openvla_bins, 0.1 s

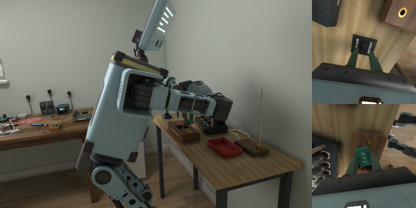R 197 100 1209, 12 94 31, -80 28 -54, 35. L 183 93 1515, 6 97 23, -95 13 -29, 32. Base. Camera 506, -6 -97 -23

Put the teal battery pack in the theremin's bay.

123 131 144 131 147 133 0 128 129 128 128 128 128 74 128 128 128
